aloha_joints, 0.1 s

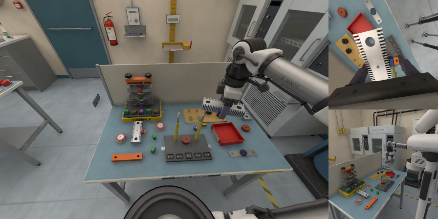R joints 85 111 -75 108 -65 97 130, 636 -196 304, 1 -1 -100, -98 22 -1, 81. Torso joints 669. Base. Camera 252 8 645, 72 7 -69, 9 -100 0
[1.485, 1.944, -1.305, 1.880, -1.142, 1.687, 2.265, 0.73, 0.669, 0.000, 0.000, 0.000]

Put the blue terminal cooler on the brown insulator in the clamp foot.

[1.412, 1.978, -1.240, 1.924, -1.082, 1.707, 2.218, 0.62, 0.669, 0.000, 0.000, 0.000]
